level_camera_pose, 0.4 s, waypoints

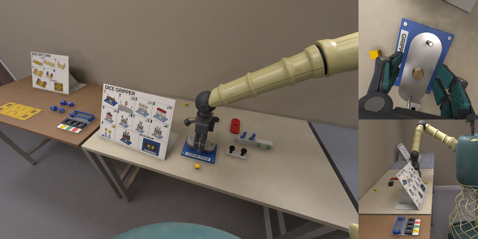R 105 535 460, 0 100 0, 31 0 95, 67. Base. Camera 606, 0 65 76, 100 0 0
R526634365500600500531500595067 B500500500

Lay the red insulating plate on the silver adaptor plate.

R526627365500600500531500595068
